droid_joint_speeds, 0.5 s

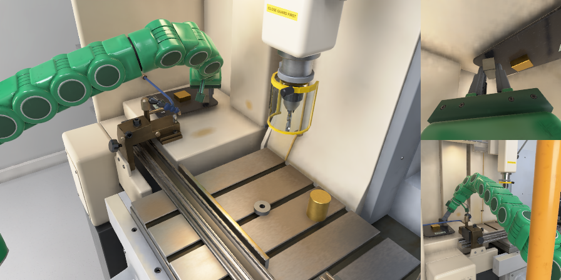R joints -52 22 8 3 25 29 -65, 624 684 100, -13 55 -82, -97 -23 0, 24. Camera 865 -332 622, -18 81 -56, 98 21 0

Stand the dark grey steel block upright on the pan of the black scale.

[0.00, -0.01, -0.01, 0.03, -0.01, -0.03, -0.02, 0.88]
